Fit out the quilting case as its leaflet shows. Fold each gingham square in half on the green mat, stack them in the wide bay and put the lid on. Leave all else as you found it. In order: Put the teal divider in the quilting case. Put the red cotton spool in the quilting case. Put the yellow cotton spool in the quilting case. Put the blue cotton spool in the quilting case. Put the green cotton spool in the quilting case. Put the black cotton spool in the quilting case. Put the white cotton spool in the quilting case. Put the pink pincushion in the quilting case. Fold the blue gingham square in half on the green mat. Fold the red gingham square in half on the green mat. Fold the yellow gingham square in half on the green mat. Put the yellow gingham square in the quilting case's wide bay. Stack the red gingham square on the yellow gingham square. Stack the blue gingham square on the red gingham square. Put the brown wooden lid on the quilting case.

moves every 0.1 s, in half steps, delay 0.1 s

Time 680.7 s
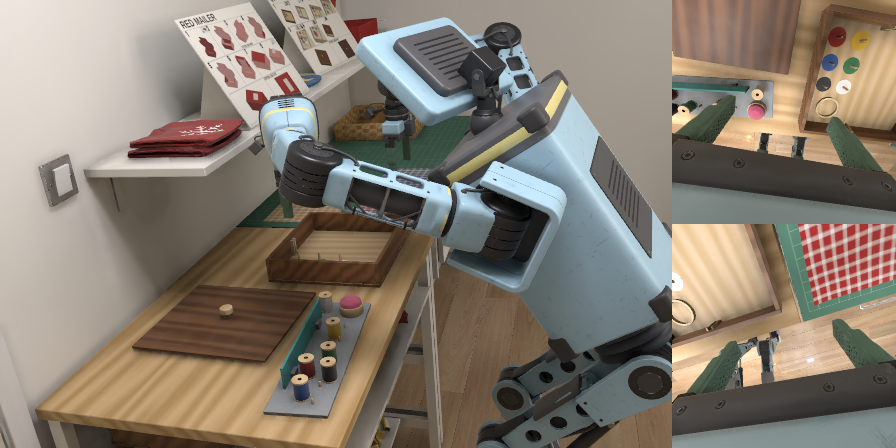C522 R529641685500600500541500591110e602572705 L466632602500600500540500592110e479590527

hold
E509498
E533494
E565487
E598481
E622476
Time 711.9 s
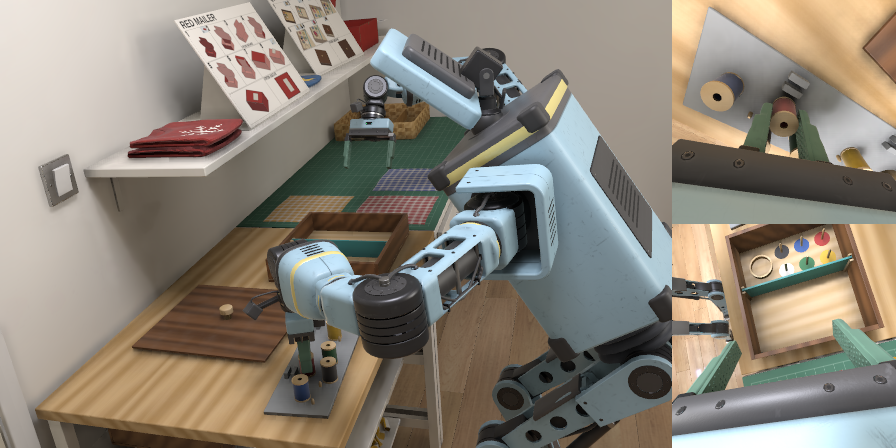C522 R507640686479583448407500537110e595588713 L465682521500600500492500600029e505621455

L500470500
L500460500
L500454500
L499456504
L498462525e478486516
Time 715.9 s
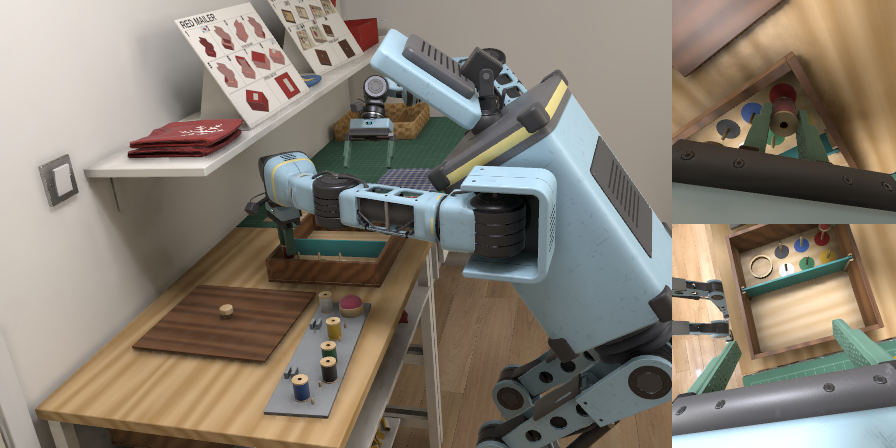C522 R507640686479583448407500537110e595589713 L451674636500600500456500590029e488618568

L502506500
L502508500
L502508500
L500506500
L498508500
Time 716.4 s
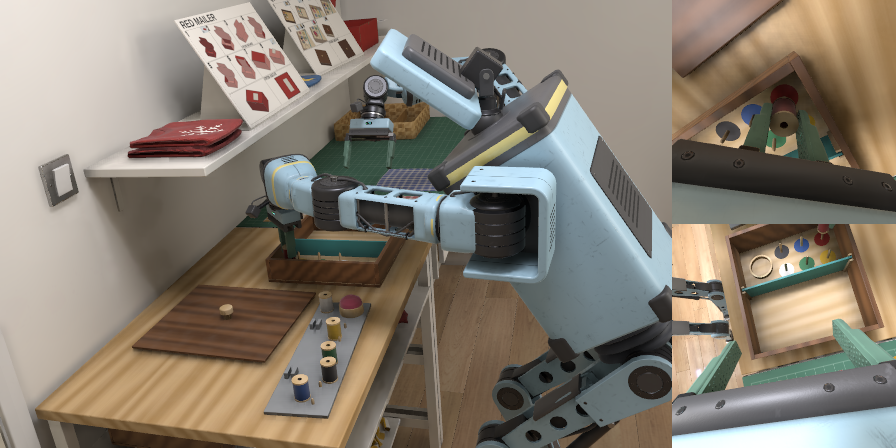C522 R507640686479583448407500537110e595589713 L451676636500600500456500590029e487619568

L500508500
L500508500
L500508500
L500512500
L500516500
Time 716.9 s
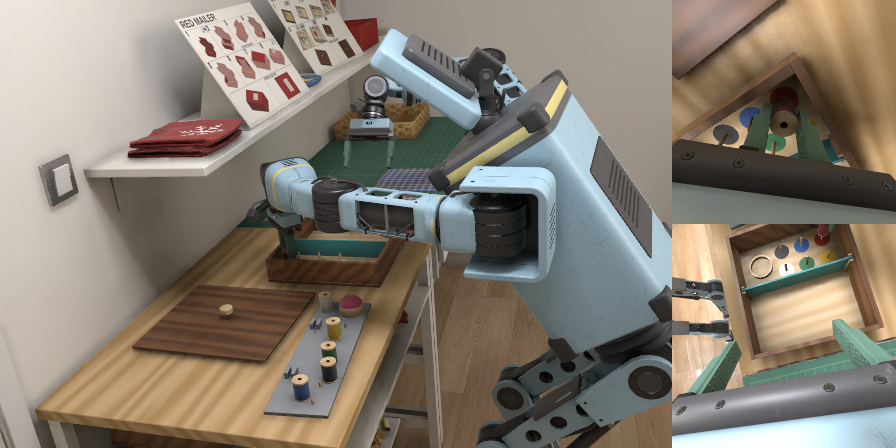C522 R507640686479583448407500537110e595589713 L451678636500600500456500590029e487620568

L500520500
L500520500
L500514500
L500510500
L500508500
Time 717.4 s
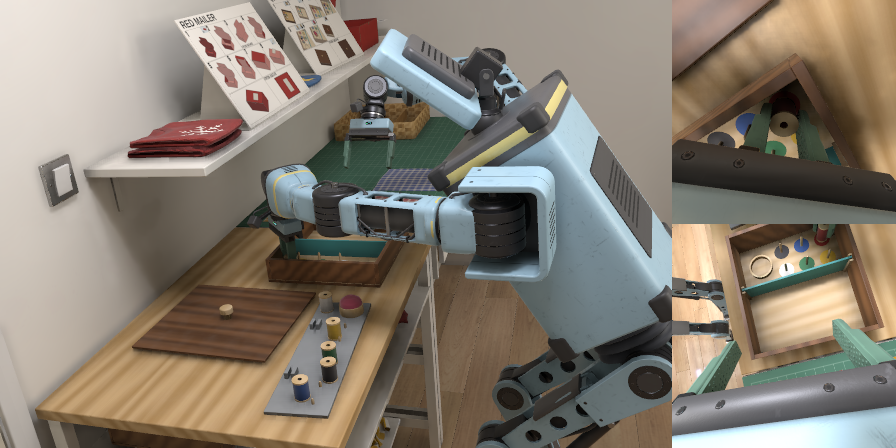C522 R507640686479583448407500537110e595589713 L451682636500600500456500590029e487623568

L500508500
hold
hold
L500506500500500500490
L500510500
L500514500
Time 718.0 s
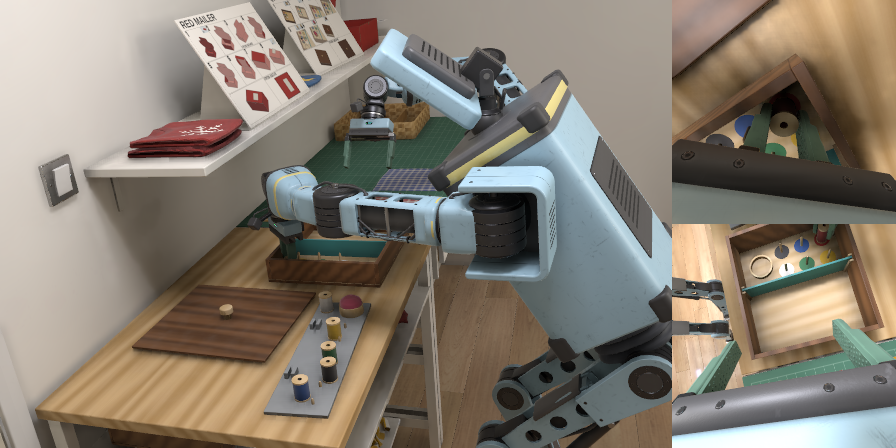C522 R507640686479583448407500537110e595589713 L451683636500600500456500590028e488623568

L500518500
L500520500
L500524500
hold
L500522500502500498500
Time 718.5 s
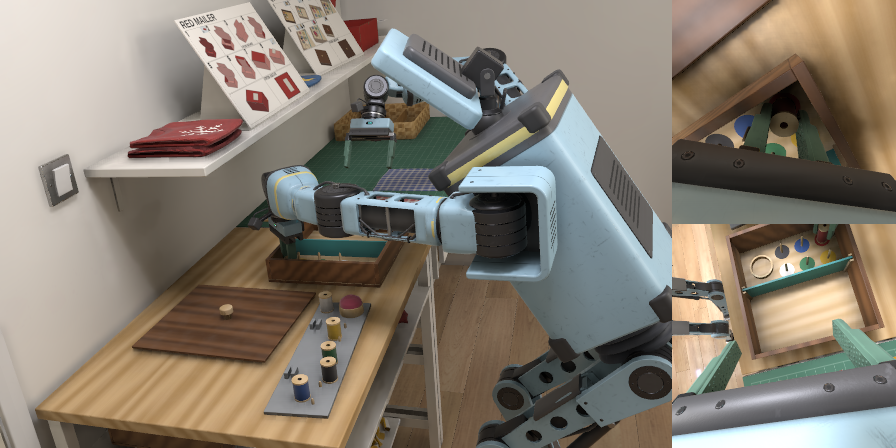C522 R507640686479583448407500537110e595589713 L451684636499600500456500590029e488624569

hold
hold
L500516500500500500504
L500512500
L500508500
L500504500
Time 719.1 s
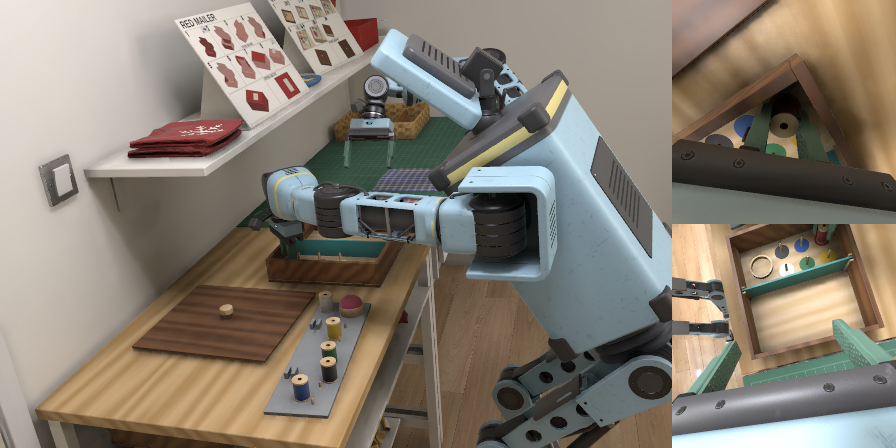C522 R507640686479583448407500537110e595589713 L451684636500600499456500590028e488624568

L500498500
L500494500
hold
hold
hold
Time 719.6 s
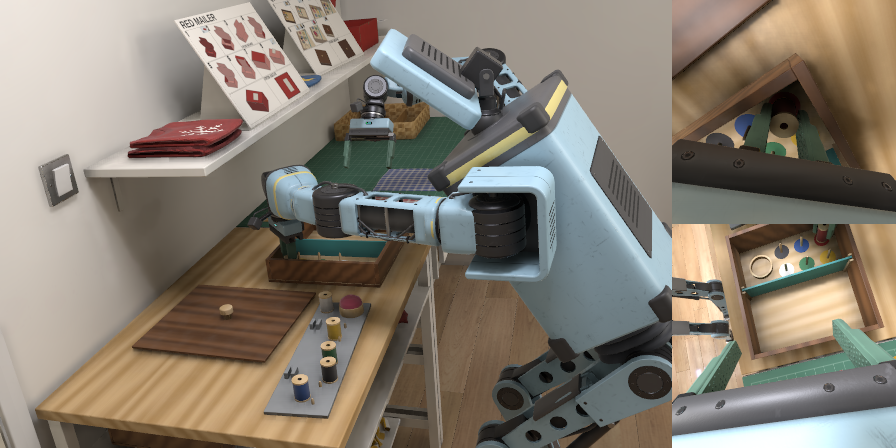C522 R507640686479583448407500537110e595589713 L451683636500600500456500590028e487623568

L500504500
L500506500
L500506500
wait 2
L500502500500500500510
hold
L500500500
hold
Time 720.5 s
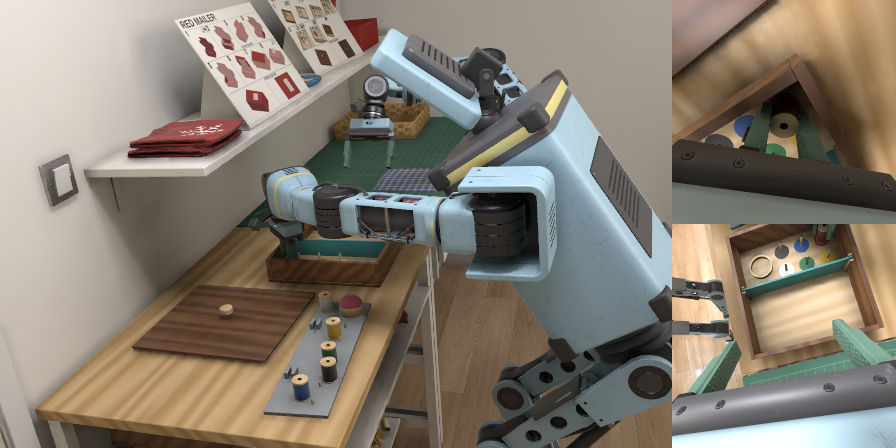C522 R507640686479583448407500537110e595589713 L451684636500600500456500590028e488624568

hold
hold
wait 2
L500498500
L500496500
L500484500
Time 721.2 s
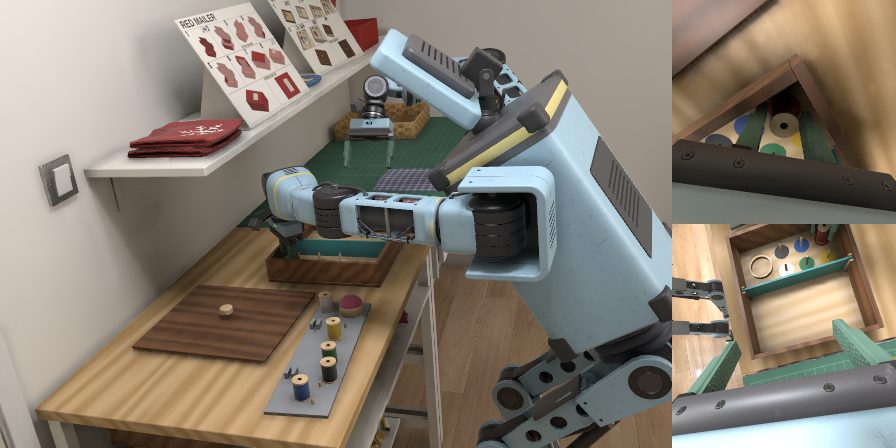C522 R507640686479583448407500537110e595589713 L451684636500600500456500590038e487624568

L500464500
L500450500
L500446500
L500458500
L500480500
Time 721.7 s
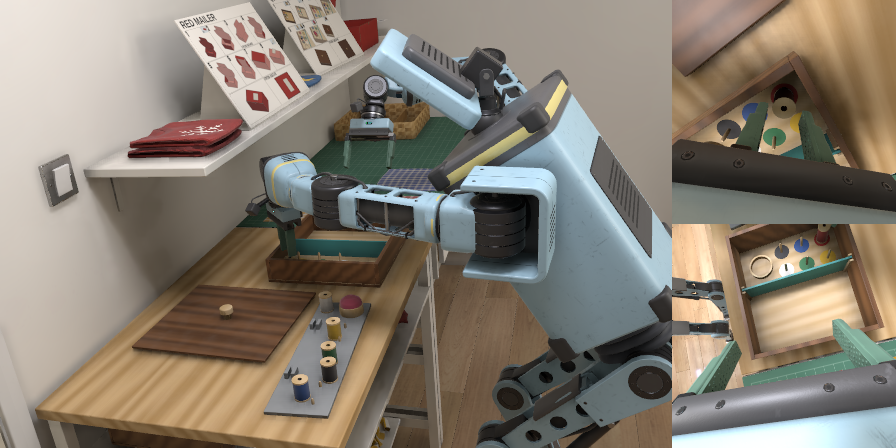C522 R507640686479583448407500537110e595589713 L451673636499600500456500590038e487619567

hold
hold
L506500477
L516500451
L522498424
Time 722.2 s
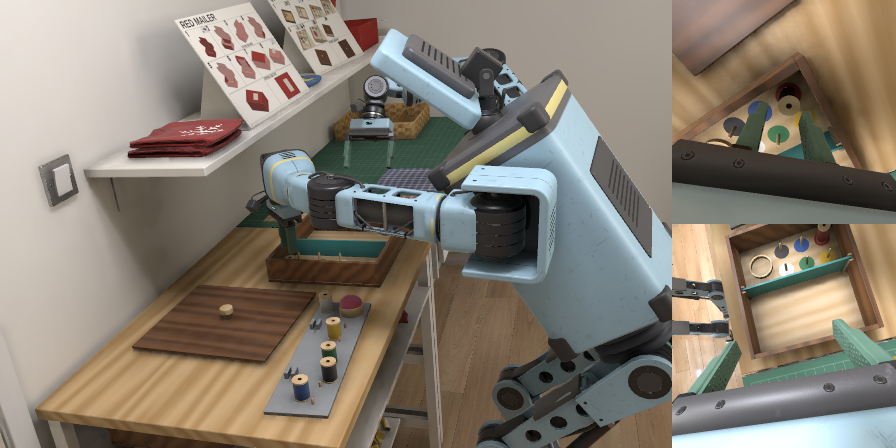C522 R507640686479583448407500537110e595589713 L452672633499600500456500590038e485617565

L528498410500500498503
L531498406
L531498406
L531500404
L531500404e490494398
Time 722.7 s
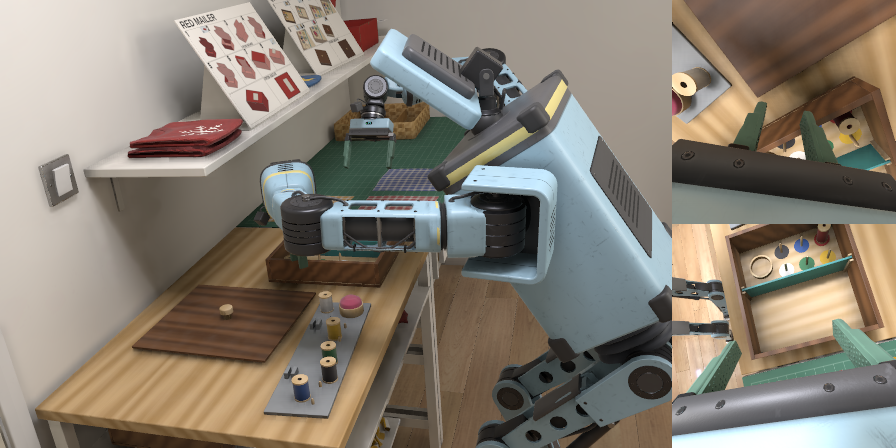C522 R507640686479583448407500537110e595589713 L460671609499600500456500590041e474616536

L531500404e496492401
L529498406500500498503
L529500406
L529498406
L531500404
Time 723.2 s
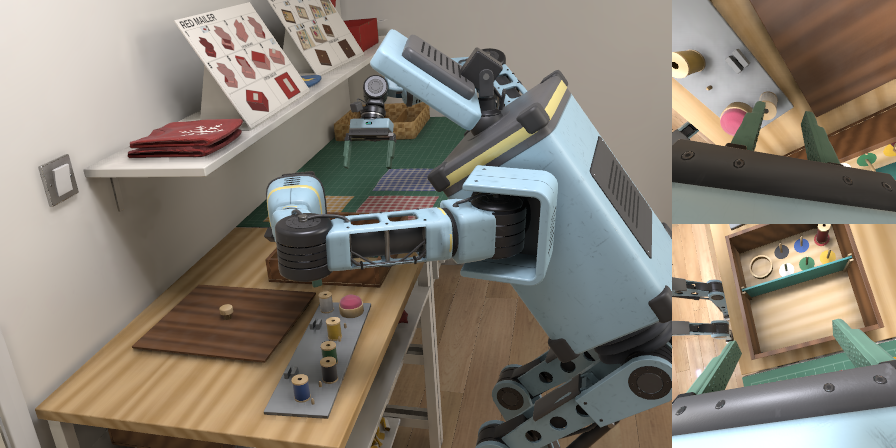C522 R507640686479583448407500537110e595589713 L468671583500600500456500590044e474616509

L531500404
L529500406
L528498410
L523498427e535498428
L518500447e528498449
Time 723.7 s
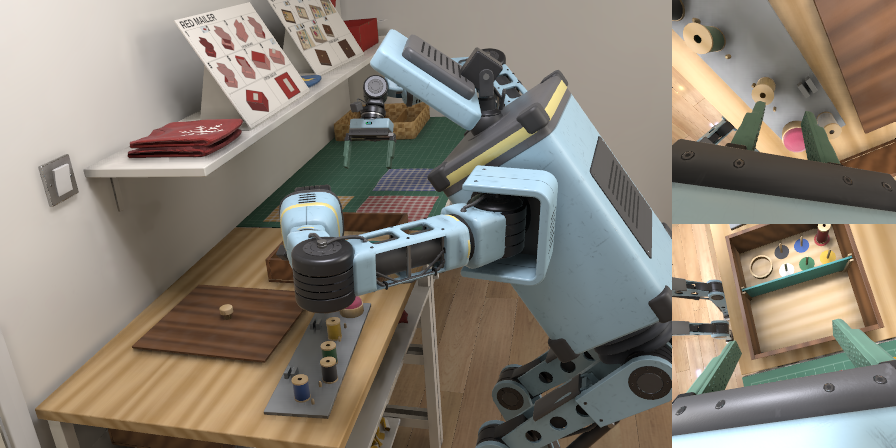C522 R507640686479583448407500537110e595589713 L477670558500600500456500590044e482617483

L510500472e516496473
hold
hold
hold
L498524500
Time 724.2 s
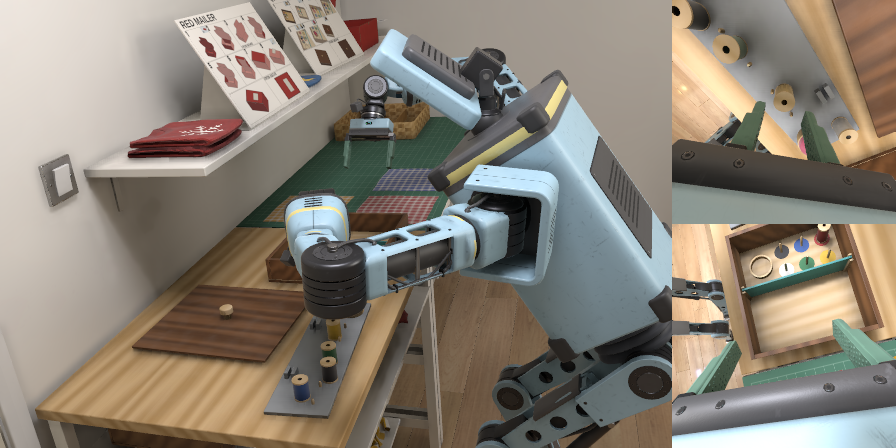C522 R507640686479583448407500537110e595589713 L478670553500600500456500590044e486616476

L498546500
L498548500
L498538500
L500534500
L500532500
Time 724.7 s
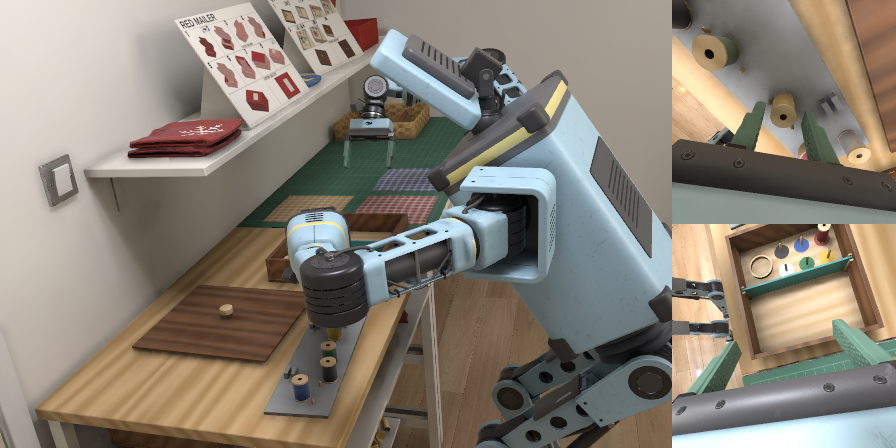C522 R507640686479583448407500537110e595589713 L478681553500600500456500590044e486620476

L498520500
hold
hold
L502500500500500500494
hold
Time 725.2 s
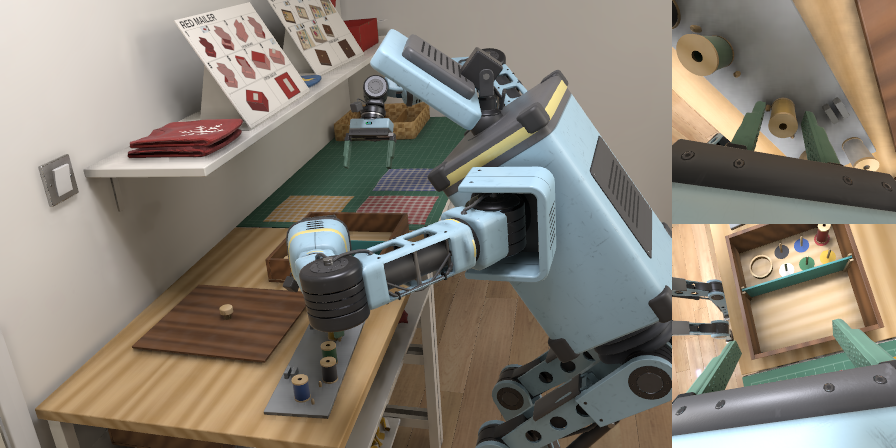C522 R507640686479583448407500537110e595589713 L478684553500600500456500590044e486622477

L500500500500500500494
L498500500500500500494
L500500500500500500494
L500500500500500500494
L500500500500500500494
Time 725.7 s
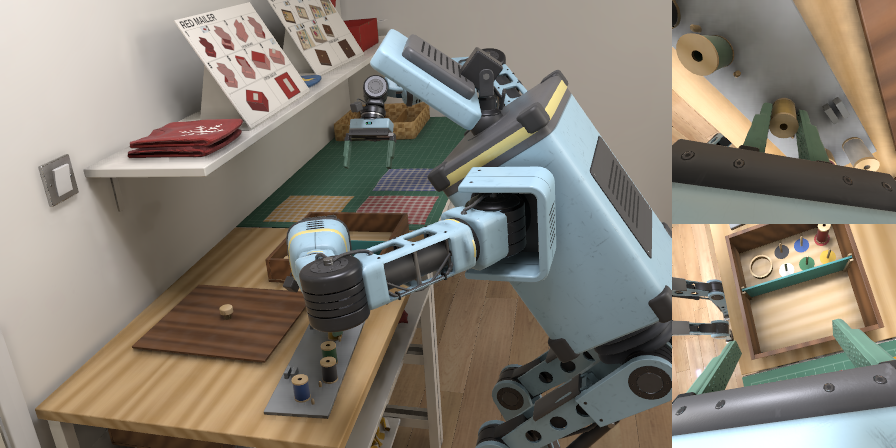C522 R507640686479583448407500537110e595589713 L478684553500600500456500590029e486622477

hold
L500500500500500500494
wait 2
L500490500
L500482500
L500478500
L500478500
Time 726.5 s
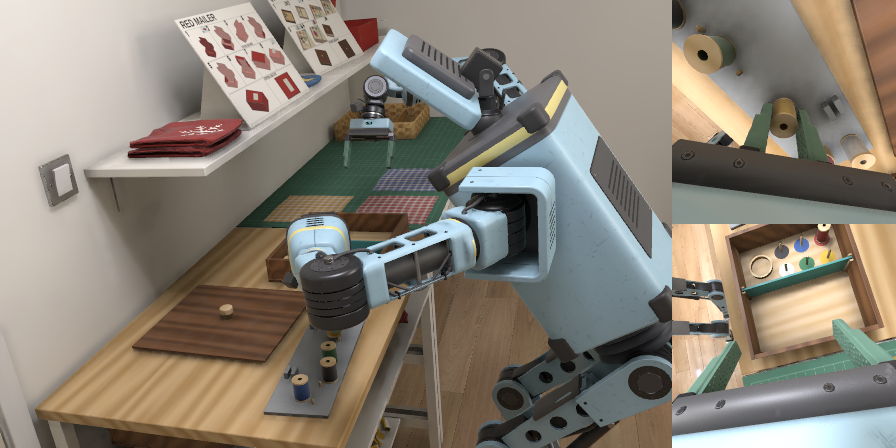C522 R507640686479583448407500537110e595589713 L478682553500600500456500590028e486621476

L500466500
L500452500
L500444500e500472502
L502448500
L500468500
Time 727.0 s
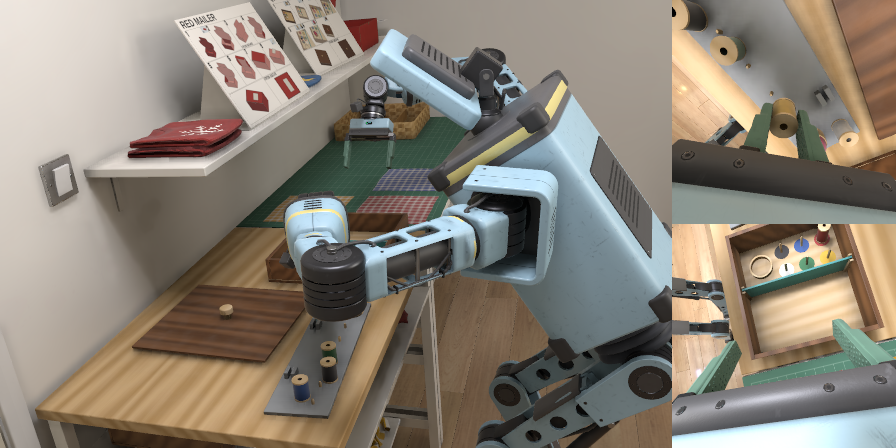C522 R507640686479583448407500537110e595589713 L478670553500600500456500590028e486617476

L500490500
hold
hold
B500498500
B500493500
B500486500
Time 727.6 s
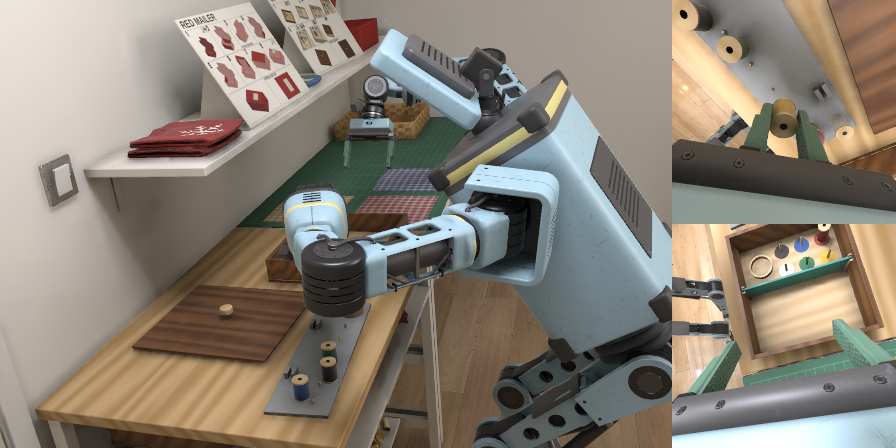C522 R507640686479583448407500537110e595589713 L478667553500600500456500590028e486615477

B500479500
B500473500
B500469499
B500467499
B500468500
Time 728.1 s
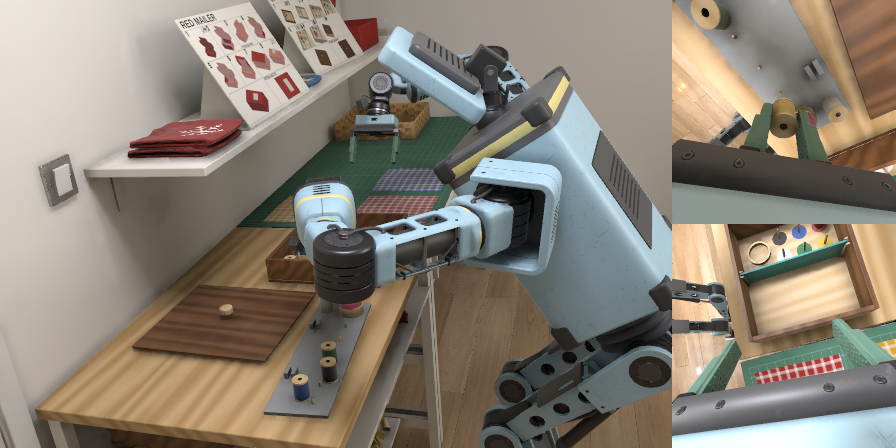C522 R512640697479583448407500537110e600589724 L483667564500600500456500590028e491615488

B500470500
B500474500
B500479500
B500486500
B500493500
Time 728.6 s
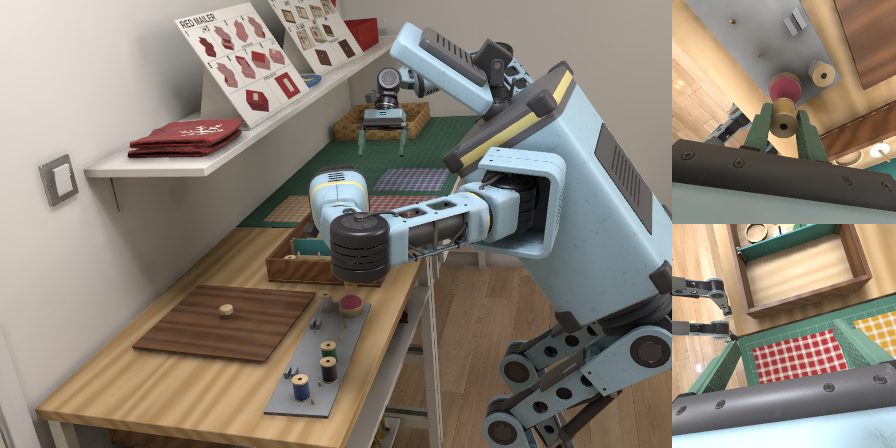C522 R518640712479583448407500537110e606589738 L489667579500600500456500590028e497615502

hold
hold
hold
hold
L486500537
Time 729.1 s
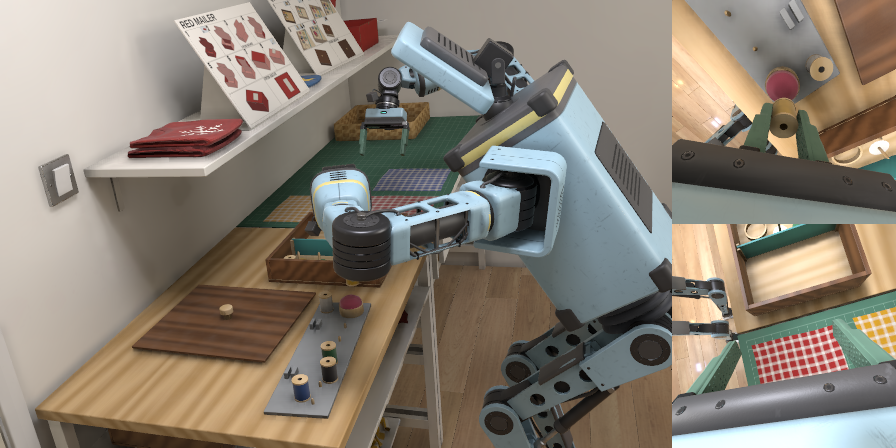C522 R519640713479583448407500537110e607589739 L490667580500600500456500590028e498615503

L469500574
L462500589
L463500587
L465500587
L463500587e478492587
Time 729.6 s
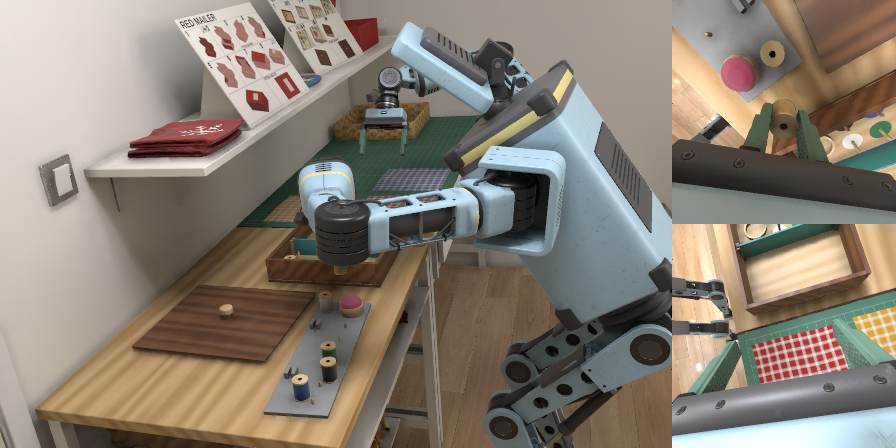C522 R519640713479583448407500537110e607589740 L482667597501600499456501590028e489615521

L463500587
L463498587
L463500587
L463500587
L463500587
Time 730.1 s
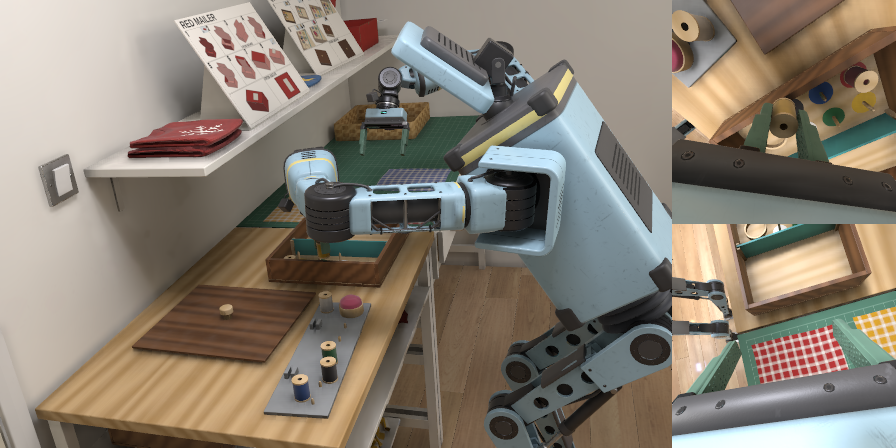C522 R519640713479583448407500537110e607588740 L472667621501600499456501590028e485614545

L463500583
L466504566
L469506548
L468508540
L468508538500500502500
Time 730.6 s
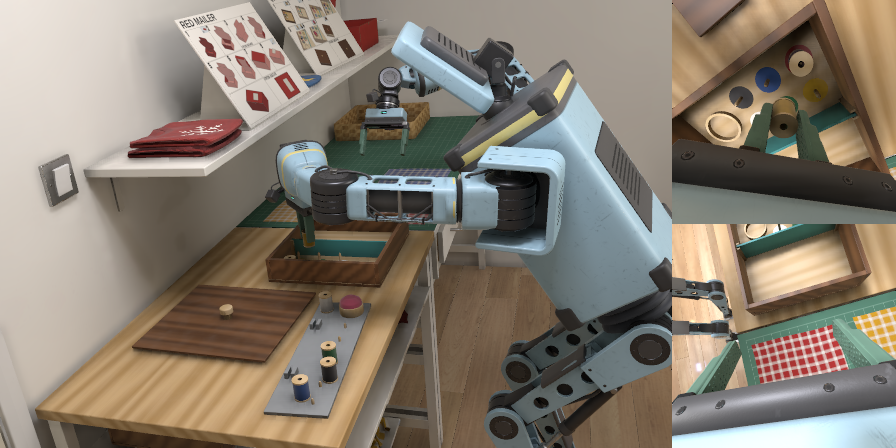C522 R519640713479583448407500537110e607588740 L463668640501600500456501590028e487615567

L470510539
L472510537
L481512523
L493512507
L500512500
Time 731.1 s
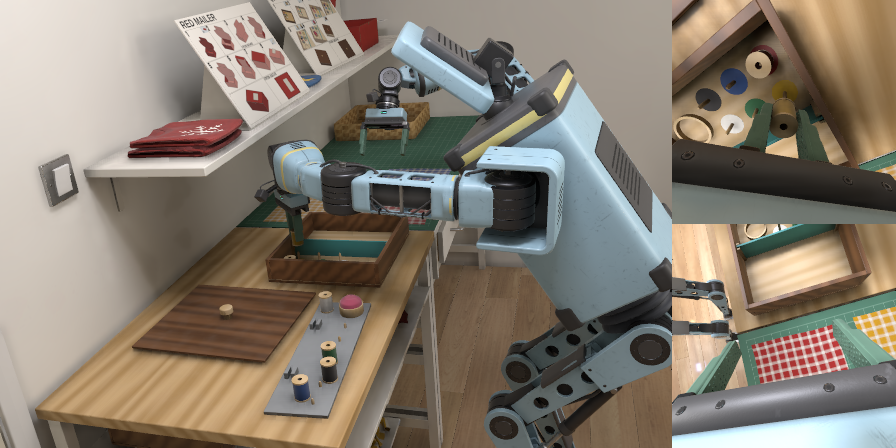C522 R519640713479583448407500537110e607588740 L456671650500600499456501590028e492617582

L500512498
L500508500
hold
hold
hold
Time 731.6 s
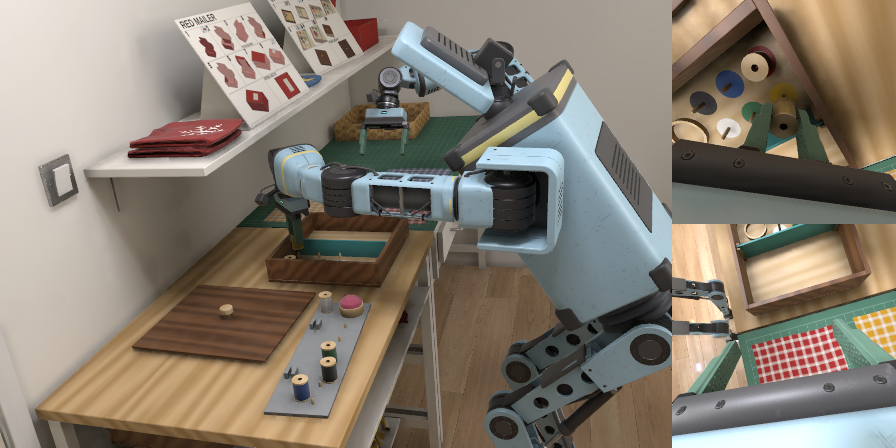C522 R519640713479583448407500537110e607588740 L456673650500600500456500590028e492618582

L500502498
hold
L500504498
L500504498
L500506498
L500506500
